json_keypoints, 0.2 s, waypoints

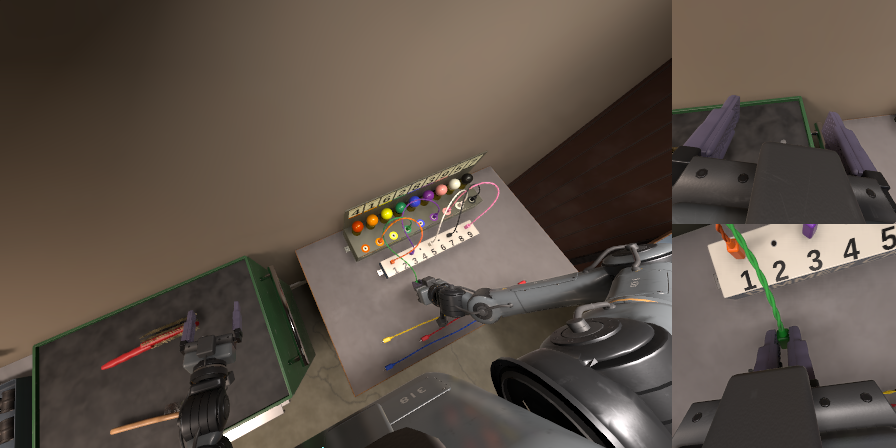R 187 -345 95, 36 -3 -93, -8 -100 0, 13. L 351 246 350, 91 -12 -40, -21 -96 -18, 94. Base. Head -25 68. Camera 211 -24 989, 33 -15 -93, -42 -91 0
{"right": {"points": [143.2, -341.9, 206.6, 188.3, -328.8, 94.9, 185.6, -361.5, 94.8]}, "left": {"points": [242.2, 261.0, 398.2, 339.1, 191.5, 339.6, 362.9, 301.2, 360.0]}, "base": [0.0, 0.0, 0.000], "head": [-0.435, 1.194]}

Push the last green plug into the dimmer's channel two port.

{"right": {"points": [149.4, -341.7, 198.9, 211.0, -338.6, 95.5, 208.7, -358.4, 95.5]}, "left": {"points": [242.3, 260.9, 398.3, 339.2, 191.5, 339.7, 363.0, 301.1, 360.1]}, "base": [0.0, 0.1, 0.000], "head": [-0.433, 1.194]}
